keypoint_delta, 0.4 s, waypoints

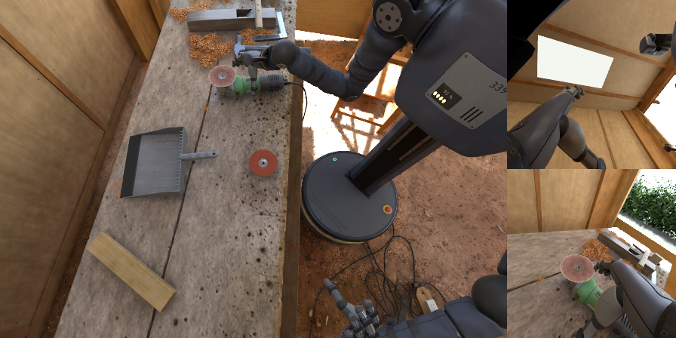R -44 669 622, -31 95 -7, -46 -8 89, 96, tips 15 -21 118, 21 115 119, 4 116 120, -12 117 116, -28 111 97. L 163 539 -30, -48 -21 85, -10 98 18, 96, tips 15 36 106, 21 -129 107, 4 -130 108, -13 -131 104, -30 -124 84. Camera 793, -1 92 38, 100 1 0

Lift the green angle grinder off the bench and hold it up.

R520509543451495509533501534t501501501m500499501r500500500l500502498 L500499500502502499499502500t499501500i500500500m500500500r500500500l500499499
